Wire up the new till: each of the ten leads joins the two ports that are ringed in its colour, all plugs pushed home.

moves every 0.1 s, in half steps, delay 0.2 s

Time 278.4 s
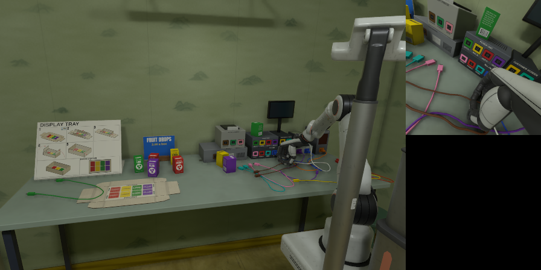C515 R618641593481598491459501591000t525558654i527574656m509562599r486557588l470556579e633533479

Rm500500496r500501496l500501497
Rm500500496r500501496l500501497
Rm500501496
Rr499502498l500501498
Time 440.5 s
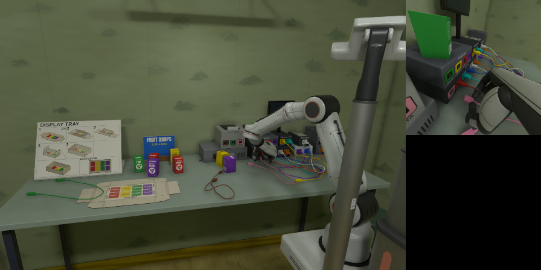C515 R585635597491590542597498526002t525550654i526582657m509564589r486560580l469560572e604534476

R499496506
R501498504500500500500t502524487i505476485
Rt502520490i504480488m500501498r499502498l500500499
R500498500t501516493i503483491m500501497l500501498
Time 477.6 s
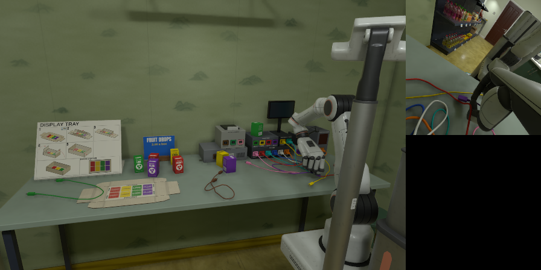C515 R642633546504600500520499402000t524557655i526575657m509564589r485561580l469559572e626534480

R492504466502502489500
R495502481501502494500
hold
R502498499
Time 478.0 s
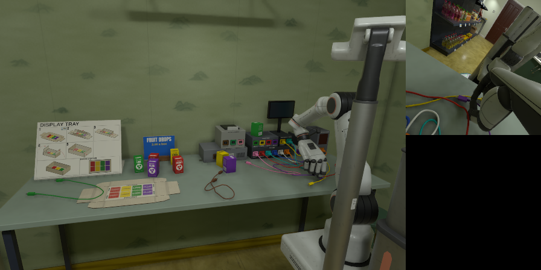C515 R641634539509600501519500402000t524557655i526575657m509564589r485561580l469559572e625530474

hold
hold
hold
hold
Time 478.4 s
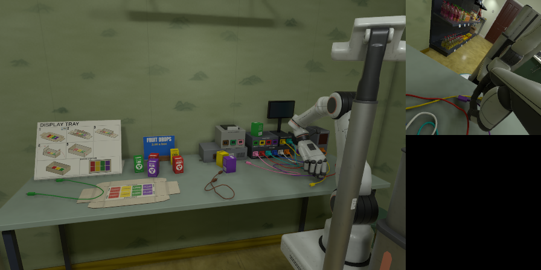C515 R641634538510599501518500402000t524557655i526575657m509564589r485561580l469559572e625530473

hold
R486500488499506496500
R473504478500512490500
R465508481501514482500
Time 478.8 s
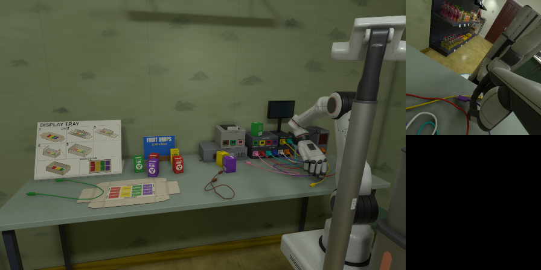C515 R641634538510599501518499402000t524557655i526575657m509564589r485561580l469559572e625530473

R467510493502514476500
R468512504502514473500
R473516511502514473500
R480520510502510476500
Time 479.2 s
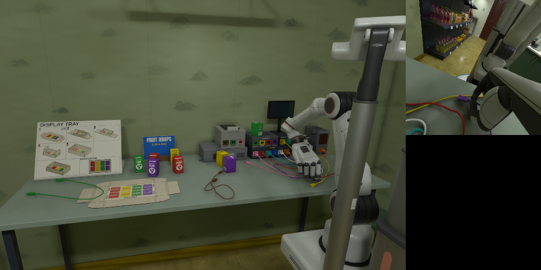C515 R635635534523597500508498400000t524557655i526575657m509564589r485561580l469559572e622531474

R490520507501506482500
R497512502500502490500
hold
hold
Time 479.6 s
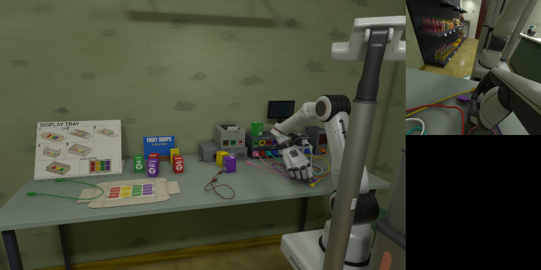C515 R631639537541591499500499400000t524557655i526575657m509564589r485561580l469559572e617534481

hold
hold
hold
R491500502
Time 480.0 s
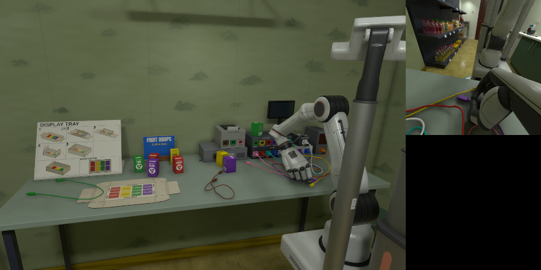C515 R631640537543590499500499400000t524557655i526575657m509564589r485561580l469559572e617535481

R481502505
R485502504
R496500501
hold
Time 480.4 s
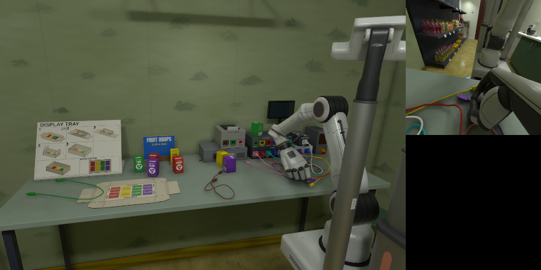C515 R629640537542591499500498400000t524557655i526575657m509564589r485561580l469559572e616535482

hold
Rt501509495i502491495
Rt501506497i501494497r500501499
Rt501505498i501495498
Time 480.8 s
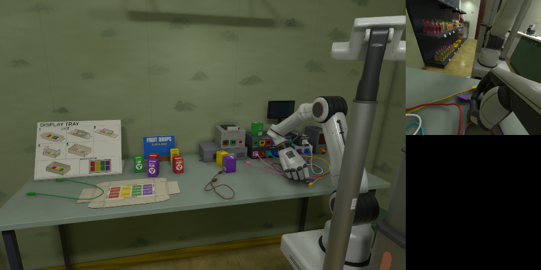C515 R628640538542591499500499400000t524557655i526575656m509564589r485561580l469559572e616535482

hold
Rt501504498i501496498r500499500l500500501
Rt500499498i500502499m500498504r500499502l500500503
Rt500493500i499509500m500498510r500497509l502496506
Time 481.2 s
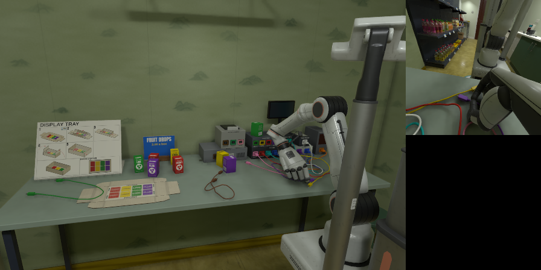C515 R628640538542591499500499400000t525557655i527575657m509564589r486562579l469559572e616535482

Rt500490500i498512500l501496510
Rm500500507l501498505
Rt499494500r500500503l500500503
Rt500496500m500500503r500500503l501500503
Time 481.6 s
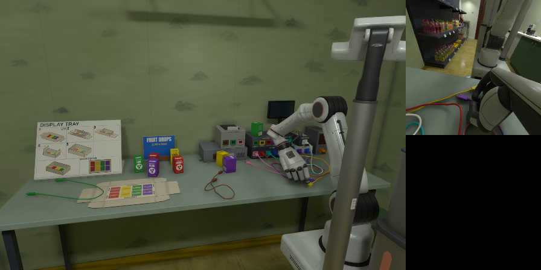C515 R628640538542591499500499400000t525552654i526583656m509561598r486558587l470556578e616536482

Rt500497500m500500503l501500502
Rm500500503r500500503l501500503
R502498499t500501500m500500503
R504498499m499500503r500499502
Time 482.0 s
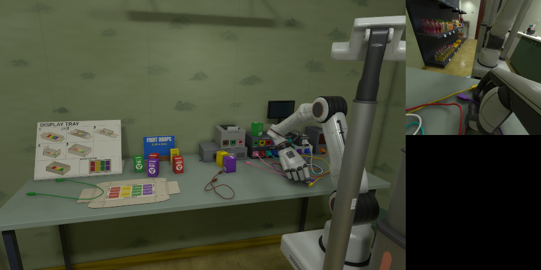C515 R628640538542591499500499400008t525545654i525587657m509561602r486558591l470556583e616535482

R513498500496496501500
R520498500491494502500r500499501
R523500500
R520502500
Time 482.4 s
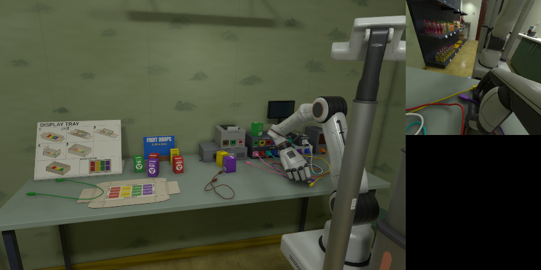C515 R630640538542591498502496400007t525546654i525588657m509561605r486558593l470556585e616536483

R512502499m500501500
R504504499
hold
hold
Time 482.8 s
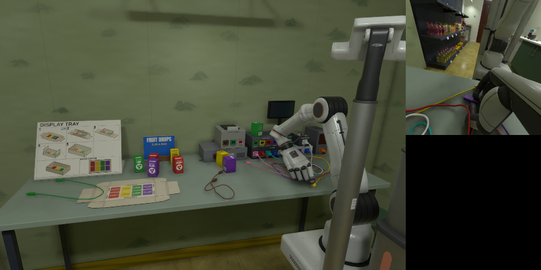C515 R633640538542591497503495400006t525547654i525588657m509561605r486557594l470556585e617536484

R504500495499504498500t499499502
R504498492499508498500t499498502
R505502494
R502506496
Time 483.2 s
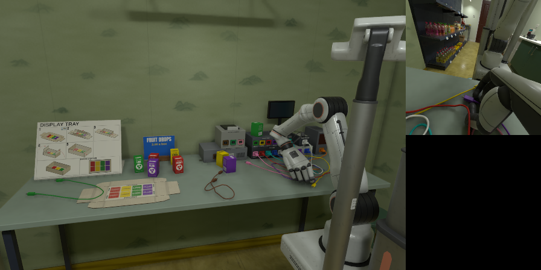C515 R633640538542591496502495400006t525547654i525588657m509562605r486557594l470556585e617536484

R500506497500502500500
hold
hold
hold
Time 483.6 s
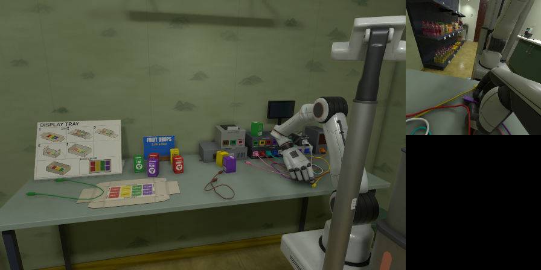C515 R634640537542591495499495400007t525547654i525588657m509562605r486557594l470556585e618536484

Rt499504501i500495500
R502506496i501495500
Ri501495500
Rt499502501i501495500
Rt499502501i500495500
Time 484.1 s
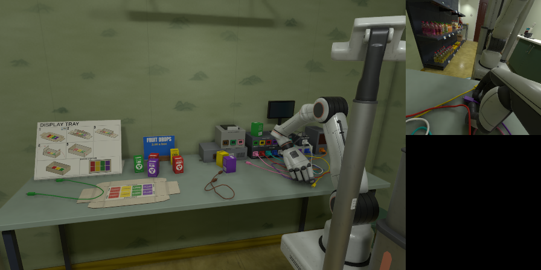C515 R634640537542591495499495400002t525550654i526584657m509562605r486557594l470556585e618536484

Rt499498500i500499499
Rt500508496i502490495m500500498r500500498l500500498
Rt501518491i503481489m500500495r500500496l500500496
Rt503525487i505475484r500500496l501500496
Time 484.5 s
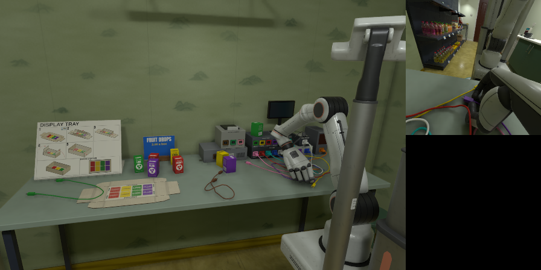C515 R634640537542591495499495400000t525550654i526581657m509562605r486557594l470556585e618536484

Ri500477485m500500495r500500496l501501496
R500504497i495479486m500500496r500500496l501501496
Ri502477485m500500496r500501496
Rt503525487m500500496r500501496l500501497
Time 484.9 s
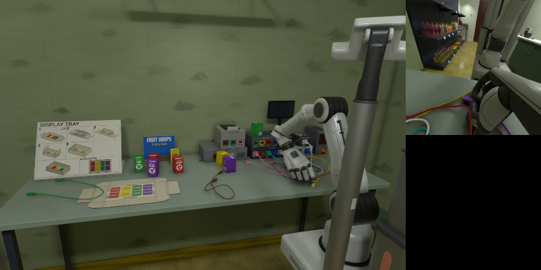C515 R634640537542591495499495400000t525552653i528579656m509562599r486557588l470556580e618536484

Ri504476485m500500496r500501496l500501497
Rm500500496r500501496l500501497
Rm500500496r499501496l500501497
hold
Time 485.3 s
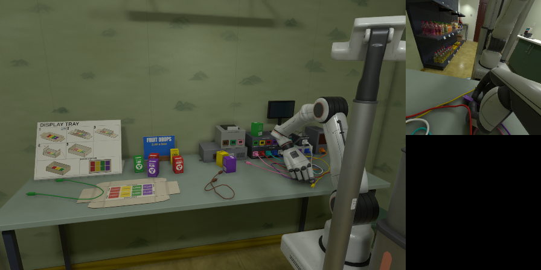C515 R634640537542591495499495400000t525552654i526579656m509562594r486558584l470558576e618536484

Rm500502498r499502498l500501498
hold
R494500492498496501500
R481490482501492504500
R471482475505484506500
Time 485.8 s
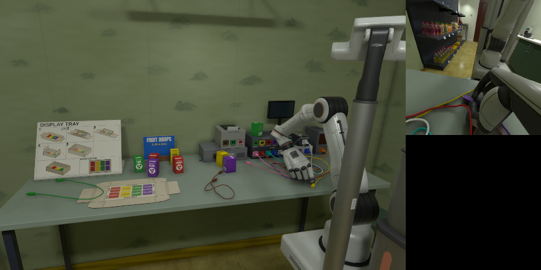C515 R634640537542591495499495400000t525552654i527579656m509563590r486559580l469559573e618536484

R471476475508474507500t503523488i504477486m500500499r500502499
R478474481506468508500t505525486i505476484
R491470492502466506500
R500466500498464504500t504527485i505475484
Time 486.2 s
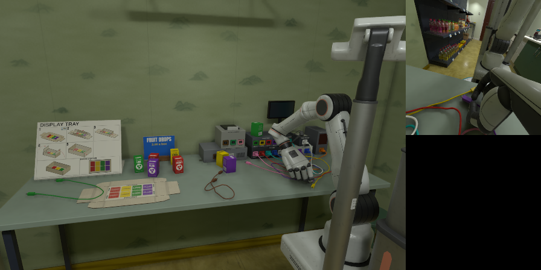C515 R629637534539592503511498401000t524552654i527578657m509564590r485560580l469559572e616532475

R501464502497464502500
R502464503498464501500
R502464506500464503500
R501468512500466500500t505527484i506474482
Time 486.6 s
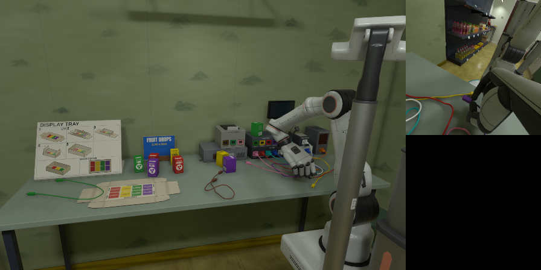C515 R627630534532594513538500407000t523553655i526578657m509564589r486562579l469559572e617527465

R501474522502466499500
R501478527503466498500
R503478530503464498500
R503478530503464498500t504525486i505476484
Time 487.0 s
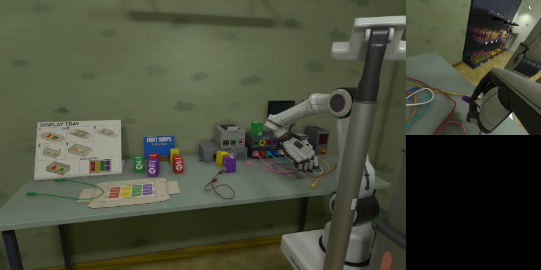C515 R627624536527594520559500419000t523553655i526578658m509564589r486562579l469559572e618525457

R503478530503464498500t505527484i506474482
R501476532503464498500
R500478530503464498500
R503478530504464499500
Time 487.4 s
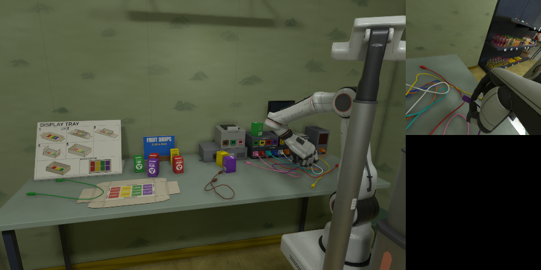C515 R627619545521593529581501441000t523553655i526578658m509564589r486562579l469559572e620524452

R503478530504464499500
R503476530504464499500
R502478529504466499500
R504480525504470499500
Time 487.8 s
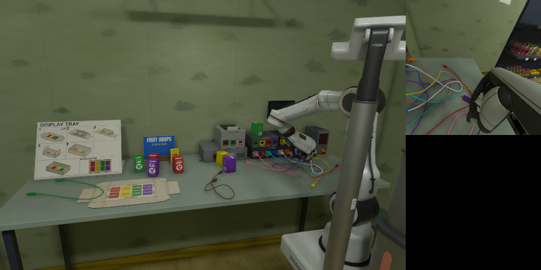C515 R627615552512593535594501465000t523553655i526578658m509564589r486562579l469559572e622523446

R504484522503476498500
R503486518503480498500
R501490512503484500500t505526485i506475484
R502494506503490500500t504522488i505479487m500501499l500501500
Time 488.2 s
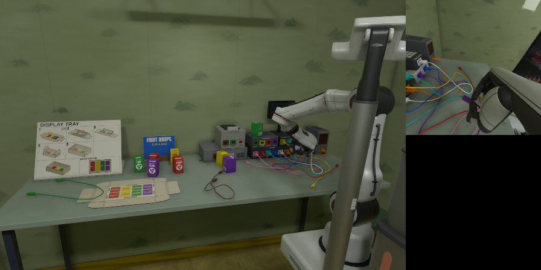C515 R627611558505592539599500487000t523553655i526578658m509564589r486562579l469559572e624523440

R501496502t503518491i503483490r500501499l500501499
Rt503514493i503486492
Rr500500499
Rl501500500
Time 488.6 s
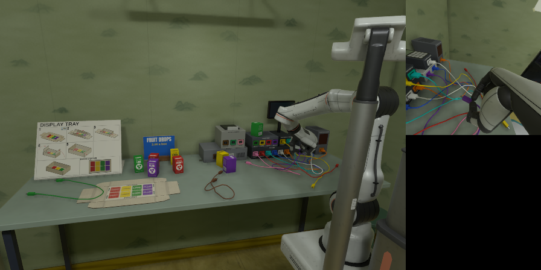C515 R626609560502592540600500496000t523553656i527578658m509565588r486562579l468560572e625522438

hold
hold
R500502500
hold
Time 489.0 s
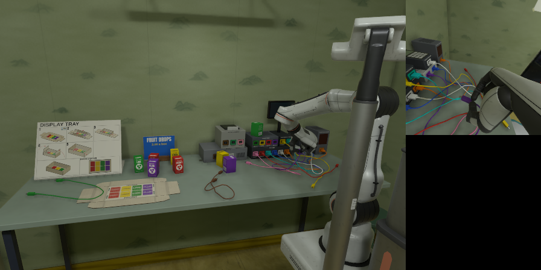C515 R626609560502591541600500496000t524552656i527577658m509565588r486562578l468560571e625522438

Rt502512494i502489494m500499501r499500501l501499501
Rt502514493i502487493
Rt502517491i501484491
Rt503520489i501482488
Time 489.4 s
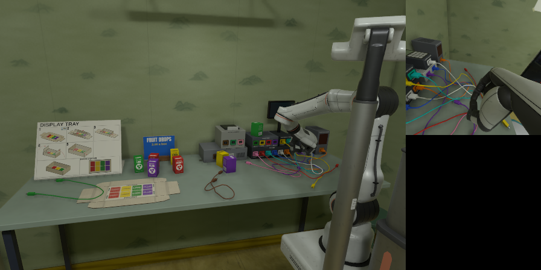C515 R626610560502591541600500496000t525557654i529572655m509565588r486562578l469560571e625522438

Rt504523486i503479485
Rt505525485i504478484
Rt504522487i504482487m501501498r500501498l500501498
R501506502t504518489i504485489
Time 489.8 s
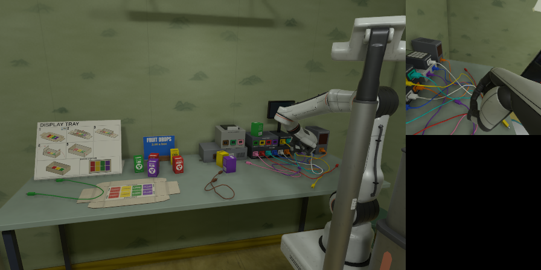C515 R626610560502591541600500496000t524558654i527572655m509564589r485562579l469559572e625522438

R507522510500504497500t502508493i502495494m500500503r501499502l500499502
R512542519500510497500t501492500i499511500m500500508r501495507l501496508
R515560526500512497500t500483501i498520502m499498512r501495513l501496512
R517568529501514494500t500483503i498519503m500499510r500498508l501498506
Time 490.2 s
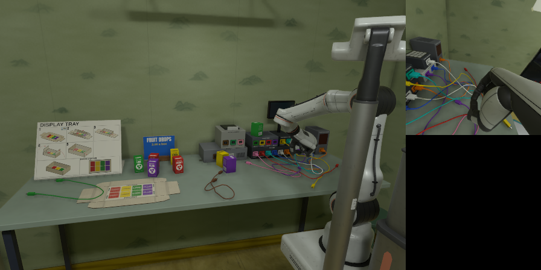C515 R627612561503591541600499494000t524558653i527572654m510564588r486562578l468560571e625523440

R517562525501512494500t500490502i499510502m499500508r500500504l501500502
R513550520502510496500i499502501m500499507r499500503l501500502
R509536516502508496500t500501500i499499500l501499503
R506526511r499500503l500500503
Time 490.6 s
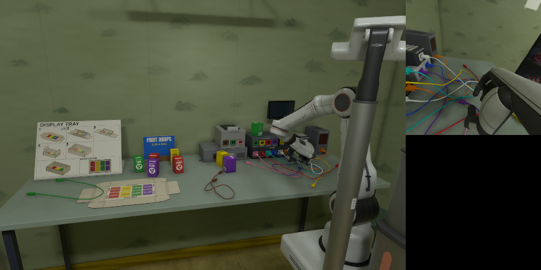C515 R631627568510591540599496484015t524541655i526592657m509563602r487557589l469556580e620524454

R502512503500502500500i500499500r500500502l500500502
Rt500501500
Rt500501500l501500501
hold
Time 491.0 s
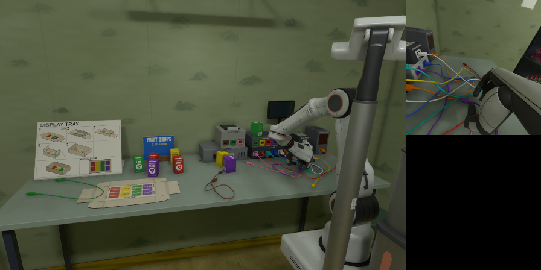C515 R632632570513591540598495480013t524542655i525591657m509562606r486557593l469556584e618526460

R504500502500498500500t500501500
R511506512500488500500
R518516517500482500500
R517522515500484500500
R511526512502488499500
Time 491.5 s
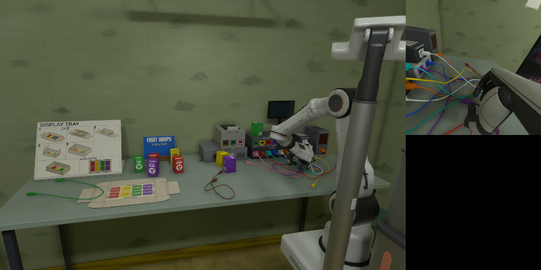C515 R633633571511591540599494486012t524543655i525591657m509562606r486557594l470556585e618526460

R506526505
R503520500
hold
hold
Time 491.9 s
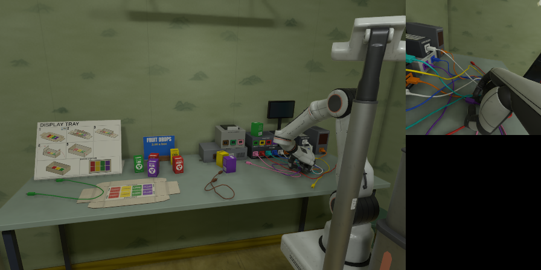C515 R635638574508591541600494493012t524543655i525591657m509562606r486557594l470556585e619526462

Ri500499500
hold
Rt500503500i500496500
Rt500504500i500495500
R500500500t500504500i500495500
Rt500503500i501495500
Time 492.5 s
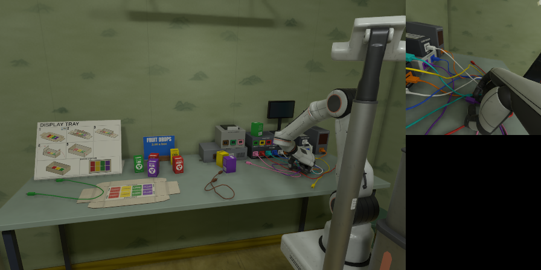C515 R635639574508591541600494493011t524544655i525590657m509562606r486557594l470556585e619526462

R500500497t500502500i501495500
Rt500502500i501495500
Rt500503500i500495500
Rt500504500i500495500
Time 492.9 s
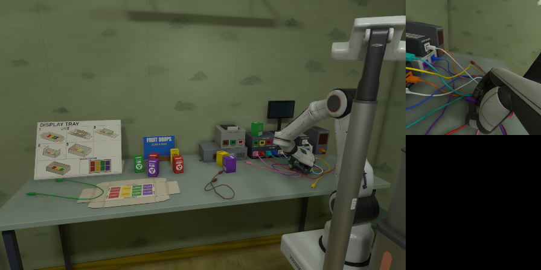C515 R635639574508591541600494493003t524548655i526584657m509562606r486557594l470556585e619526462

Rt500500499i500498498
Rt501502498i501496497m500500497r500500498l500500498
Rt501504497i501494496m500499495r500500496l501500496
Rt501506497r500500496
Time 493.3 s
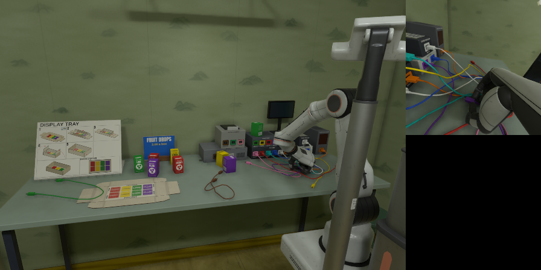C515 R635639574508591541600494493000t524550655i526581658m509562606r486557594l470556585e619526462

Ri501494498m500500495r500500496l501501496
Rm500500495r500500496l501501496
Rr500501496
Rt501506499m500500496r500501496l500501497
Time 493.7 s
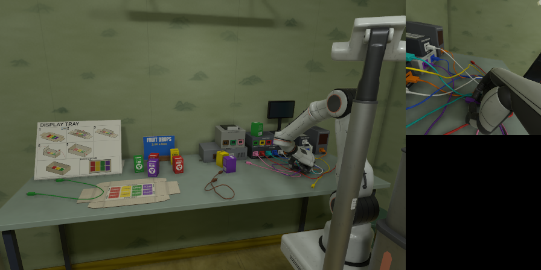C515 R635639574508591541600494493000t524550654i526579656m509561600r486557589l470556580e619526462

R500498500i501495497m500500496r500501496l500501497
R497498500
R493498498m500501496r499501496l500501497
R488498497
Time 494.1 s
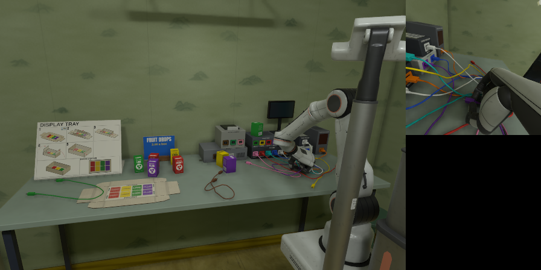C515 R635639574508591541600494493000t524550654i526579657m509561595r486557585l470557577e619526462

R486498498
R489498498i501494497m500502498r500502499l500501499
R493500498
hold
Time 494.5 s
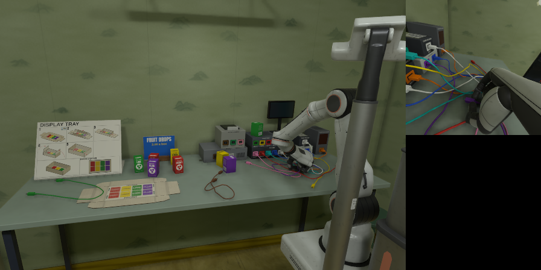C515 R633639573508591541600494493000t524551654i526579657m509562591r486558581l469559573e618527463

R499502498t501505498r499502499
hold
R502500499
R502500499
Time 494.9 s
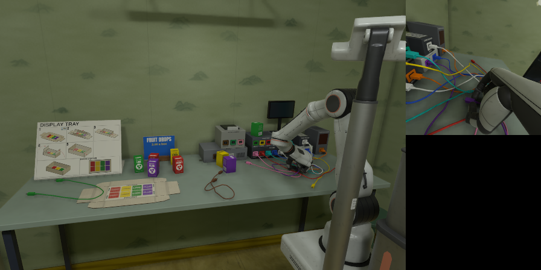C515 R632639573508591541600494493000t524551654i526579657m509564589r486560580l469559573e618527463

hold
Rt501503499i501496498
R500504497t500501500i500499500
R499506496498500501500t500499500i500501500
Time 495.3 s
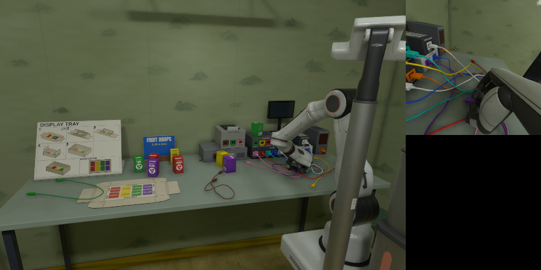C515 R632640573508591541600494493000t524551654i526579657m509564589r485561579l469560573e618527463

R499506496t500498500i500501500
Rt500497500i500502499
Rt500496500i500502499
Rt499496501i499503500
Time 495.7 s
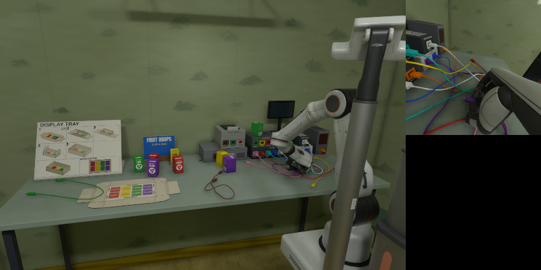C515 R631640573508591541600495493001t525550654i526581658m509564589r485561579l469560573e618527463

Rt499496501
Rt499496501i500501500
Rt498496502
Rt498496502
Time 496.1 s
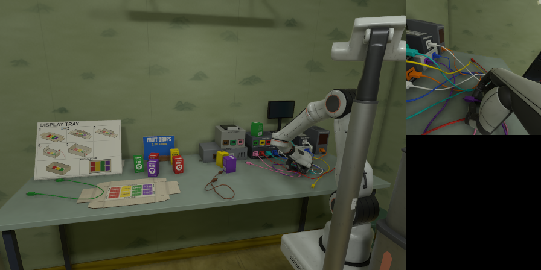C515 R631641573508591541600495493005t525548653i525584657m509564589r485561579l469560573e618527463

hold
hold
hold
R500498500490498500500t498494502i499503500m500499502r500499501l500499501
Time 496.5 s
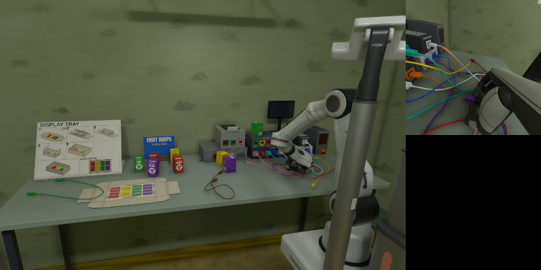C515 R632640573508591541600495493006t525547653i526584657m509564589r485561579l469560573e618527463

R501494502478494501500t498491502i499505500m500499507r500498506l501497504
R502492503476494501500m500499508r500498505l502496506
R504492502480496500500t500495501m500500509r500498509l501499506
R503494500490498500500t501502500m499500508l501499504
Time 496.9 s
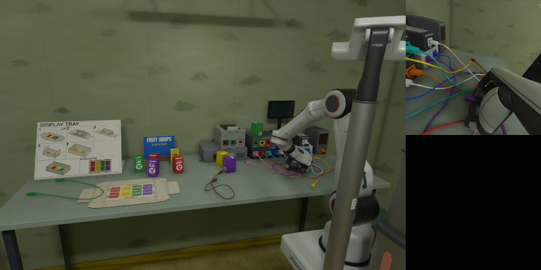C515 R631640573506594534600495495011t523542655i525587657m509563592r485560581l468558574e618527464

Rt501506500m499499507r500499507
R500498500t501506499m500500503r500500503l500500502
Rm500500502r500500503l500500502
Rt500502499i500497499m500500502r500500502l501500504
